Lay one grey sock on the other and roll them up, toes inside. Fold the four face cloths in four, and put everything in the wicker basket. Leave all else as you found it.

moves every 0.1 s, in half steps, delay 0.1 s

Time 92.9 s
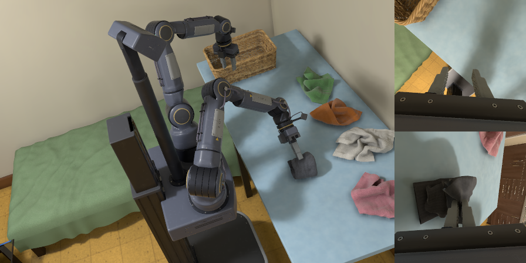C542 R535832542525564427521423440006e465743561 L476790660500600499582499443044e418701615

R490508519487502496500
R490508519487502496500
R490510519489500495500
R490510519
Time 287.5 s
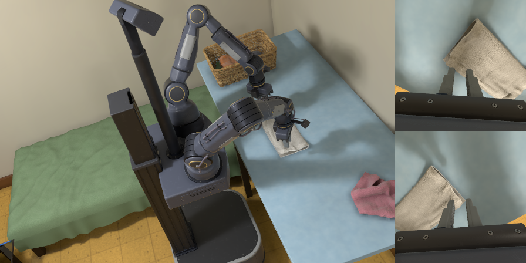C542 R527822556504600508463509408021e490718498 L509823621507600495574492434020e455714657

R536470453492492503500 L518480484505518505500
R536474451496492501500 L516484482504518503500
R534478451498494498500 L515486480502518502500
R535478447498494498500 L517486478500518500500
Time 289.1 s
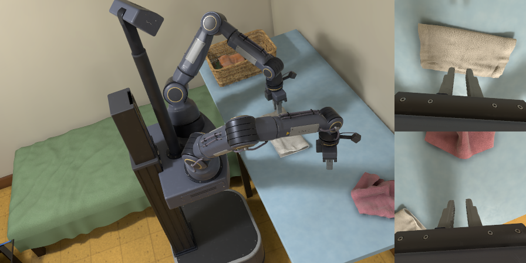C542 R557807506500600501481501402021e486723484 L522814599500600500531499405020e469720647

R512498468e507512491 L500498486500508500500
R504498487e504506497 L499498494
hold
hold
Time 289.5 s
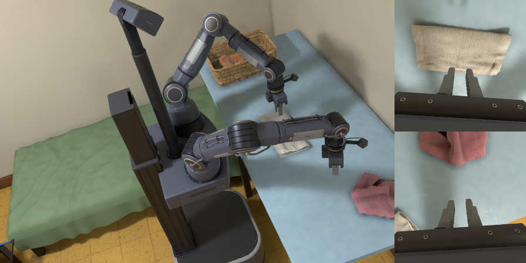C542 R560807501500600501483501402021e487725482 L523814597500600500526500404020e471721645

L498498500
R498498500
hold
L498506502500500500540
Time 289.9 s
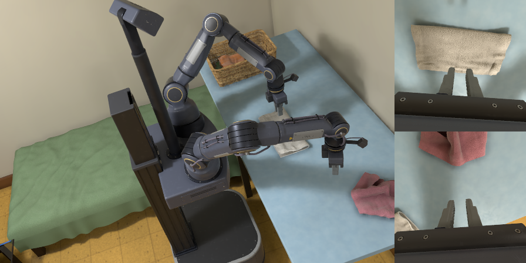C542 R560807501500600501483501402021e487725482 L523814596500600500526500404020e471721645

L501516504500500500540
L503532504500500500540
L504544503500500500540
L506552503500500500540
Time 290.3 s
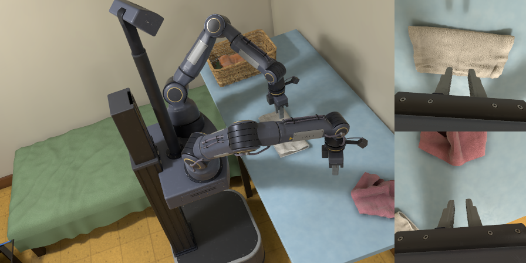C542 R560807501500600501483501402021e487725482 L523819597500600500526500404036e473723645

L506556503500500500527
L504556503
L502554502
L500554502e524530497
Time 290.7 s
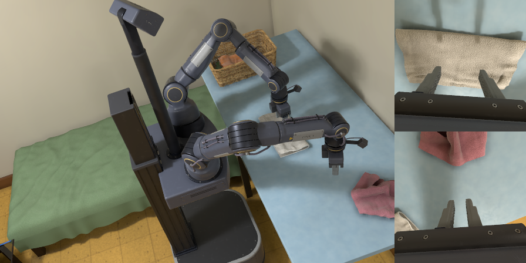C542 R560807501500600501483501402021e487725482 L525831597499600500526500404070e478728643

L498554500e524532497
L498548502e520528495
L496538503e515520494
L498522500e510514497
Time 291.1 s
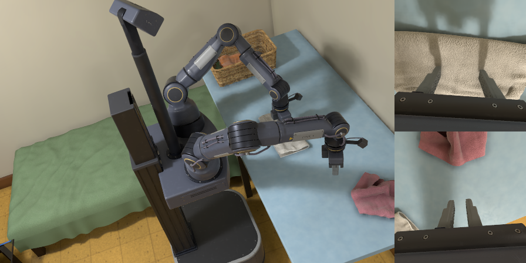C542 R560807501500600501483501402021e487726482 L525842597499600500526500404070e483734642

L498508500
hold
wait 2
L498502500
L498504500
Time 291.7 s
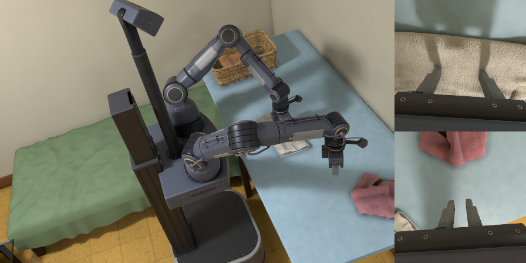C542 R560807501500600501483501402021e487726482 L525844597500600500526500404070e484736642

L498504502
L498504502
hold
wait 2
L498504500502500498493
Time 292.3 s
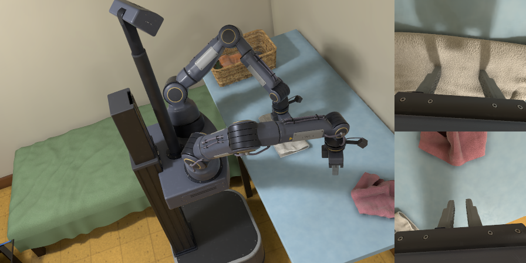C542 R560807501500600501483501402021e487726482 L525845597500600500526500404070e484736642

hold
L498504502500500500500
L498506502500500500504
L496506503500500500493
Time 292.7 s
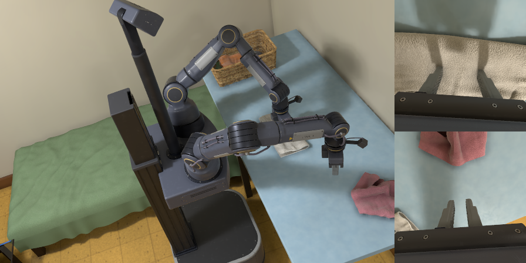C542 R560807501500600501483501402021e487726482 L525845597500600500526500404064e484736641

hold
hold
hold
L496504503500500500493
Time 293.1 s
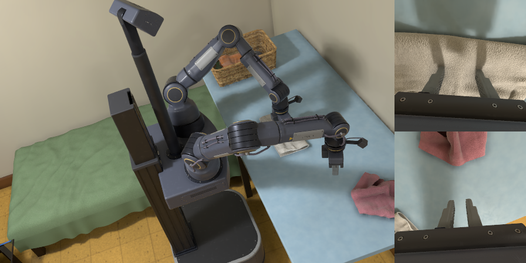C542 R560807501500600501483501402021e487726482 L525845597501600500526500403057e484736641

hold
L496506503500500502493
hold
L496506503500500500493
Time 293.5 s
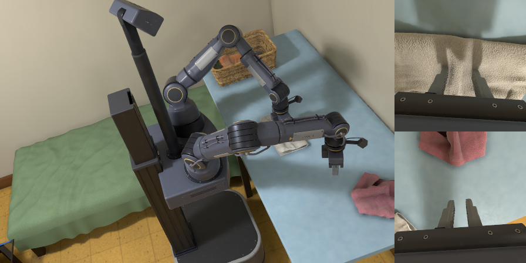C542 R560807501500600501483501402021e487726482 L525845597500600500526500403044e484736641

hold
L496504503500500500493
hold
L496506503500500500493
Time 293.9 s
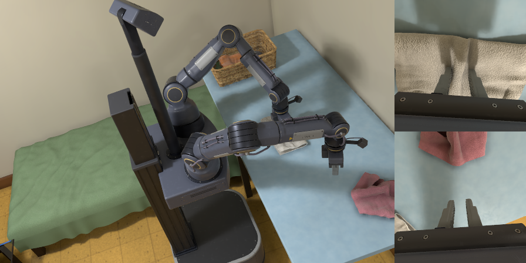C542 R560807501500600501483501402021e487726482 L525845597500600500526500403031e484736641

hold
L497506504502500502493
hold
L496506503500500500493
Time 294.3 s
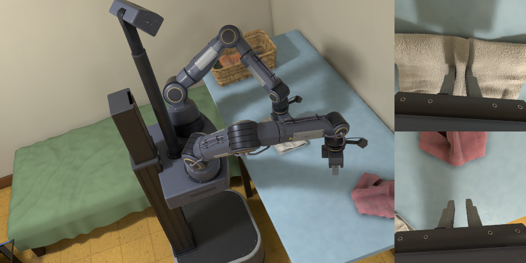C542 R560807501500600501483501402021e487726482 L525845597500600500526500403019e484736641

hold
L497504504500500500494
hold
L496506503
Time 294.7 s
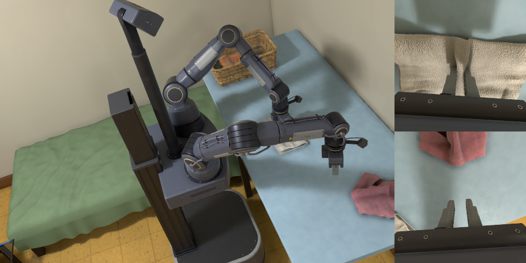C542 R560807501500600501483501402021e487726482 L525845597500600500526500403013e484736641

hold
L496506503502500500495
L496506503500500500504
hold
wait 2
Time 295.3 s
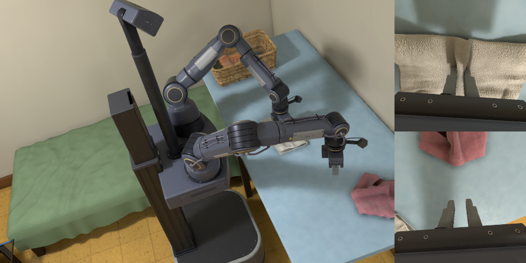C542 R560807501500600501483501402021e487726482 L525845597501600500526499403012e484736642

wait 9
L498492502
L496482503
L496468503502500502500
L498452500
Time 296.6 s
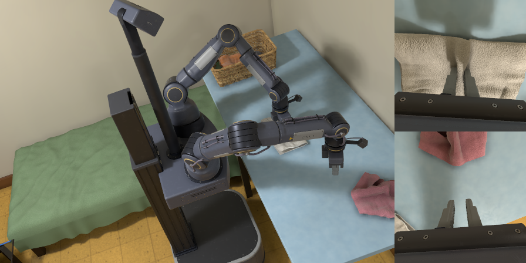C542 R560807501500600501483501402021e487726482 L525843597500600500526500403012e483735642

L500438500
L498434502
L497432504500502500500
L497432506500506500500
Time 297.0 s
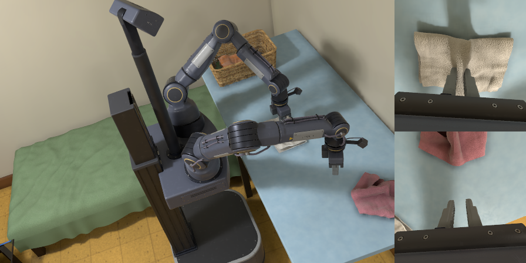C542 R560807501500600501483501402021e487726482 L525831597500600501526501403012e478729643

L496432513500510500500
L494432519500512502500e473480524
L491434525500512502500
L490434532500512500500
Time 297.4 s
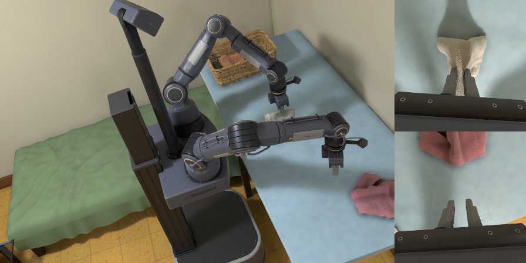C542 R560807501500600501483501402021e487726482 L525817600500600501519501402012e472723646

L490438532500512500500
L488440532500514500500
L486446534500522500500
L482448535500528500504
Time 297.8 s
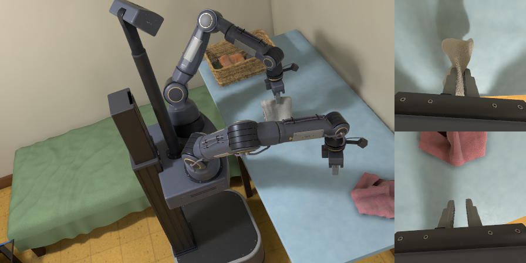C542 R560807501500600501483501402021e487726482 L523803606500600501510501401011e465718651

L478450535500532500500
L474454536500532500500
L471454540500532502500
L467456541500532502504
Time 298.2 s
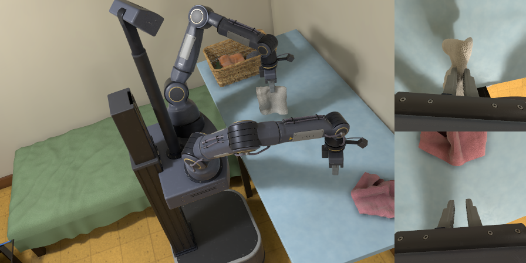C542 R560807501500600501483501402021e487726482 L519793613500600500487500401010e456714656

L461458541500532500500
L459462542500530500504e449486523
L461466541500530500500
L466474537500526500500
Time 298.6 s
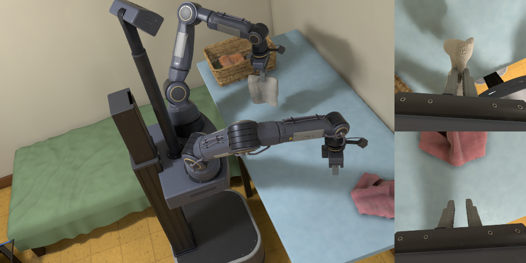C542 R560807501500600501483501402021e487726482 L511784622500600501465500406009e445710660

L473480526500518500500
L478486519500512500500
L487494512500508502500
L495498505
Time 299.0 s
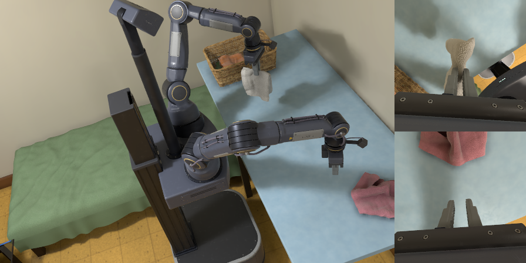C542 R560807501500600501483501402021e487726482 L506780628500600500452500412008e436708662

hold
hold
hold
hold
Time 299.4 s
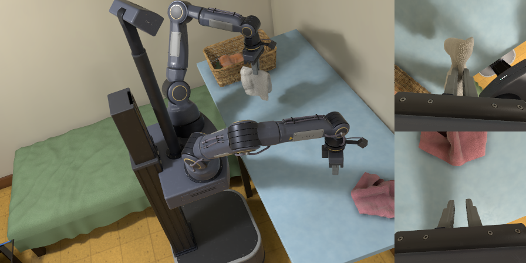C542 R560807501500600501483501402021e487726482 L505780629499600501450500413008e436708662

hold
hold
hold
hold
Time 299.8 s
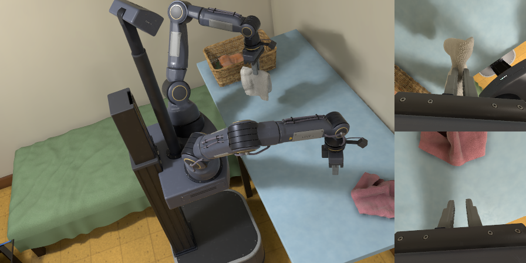C542 R560807501500600501483501402021e487726482 L505780629499600501450500413008e436708662

hold
hold
hold
hold
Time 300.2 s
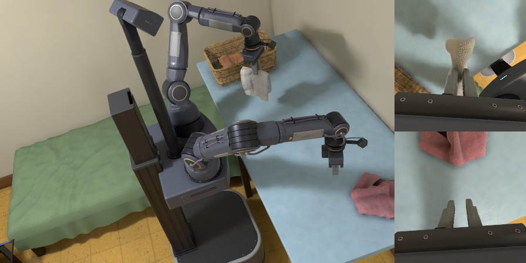C542 R560807501500600501483501402021e487726482 L505780629499600501450500413008e436708662

hold
hold
hold
hold
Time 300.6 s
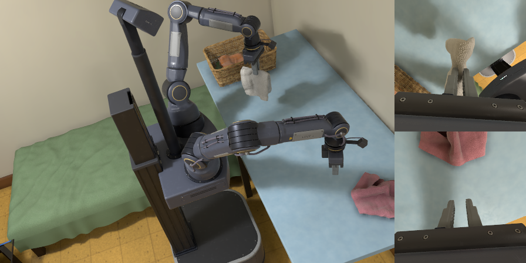C542 R560807501500600501483501402021e487726482 L505780629499600501450500413008e436708662

hold
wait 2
L496498503
L494496513500504498500
L491494525500506500500
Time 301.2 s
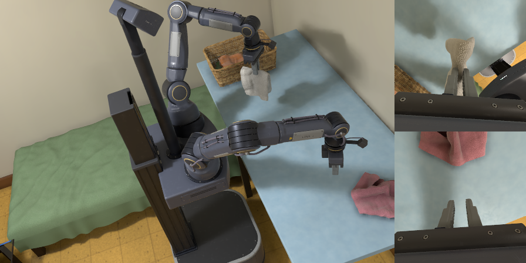C542 R560807501500600501483501402021e487726482 L505779629499600501450500413008e436708662

L485492540500510500500
L481490555498514500500
L477490568498518500500
L474490576500520502500
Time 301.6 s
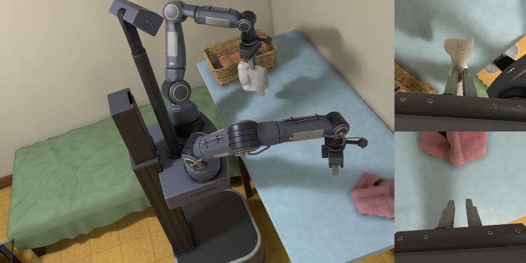C542 R560807501500600501483501402021e487726482 L503778638499600499443499418008e431707663

L472490578500520502500
L472492576498520500500
L470494577498520500500
L470494577500520500500
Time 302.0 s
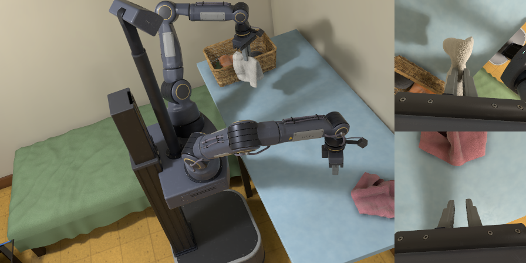C542 R560807501500600501483501402021e487726482 L497776655498600499432498427008e422705663

L469496575500520502500
L469498575498520502500
L469498575498520500500
L469498573500520500500
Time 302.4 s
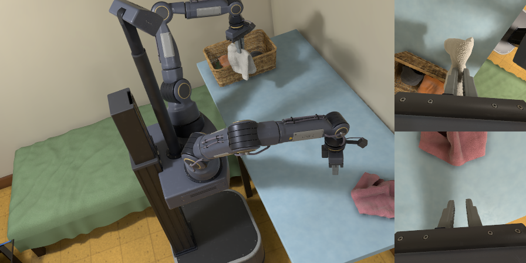C542 R560807501500600501483501402021e487726482 L491776671497600498422496437008e416704662

L467498573500520502500
R498498500 L467498573498520502500
L464500575498518502500
L462502578499516504500e499512520
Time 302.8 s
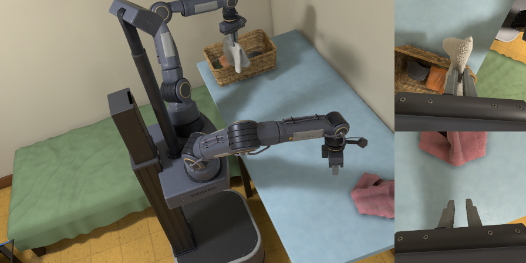C542 R560807501500600501483501402021e487726482 L484776689496600497413495450008e414705662

L456504582497514506500
L453508585497514508500
L451510585499514508500
L451514585497514508500
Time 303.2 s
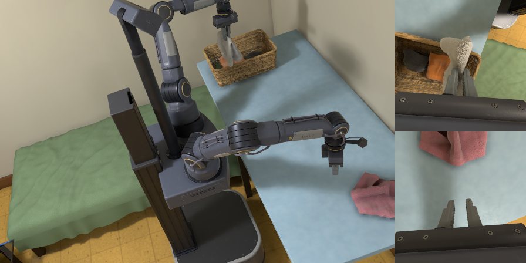C542 R560807501500600501483501402021e487726482 L475777705491599496410490459008e414707666

L454516579497514508500
L459520572497516508500
L467522557499516508500
L474526546497514508500
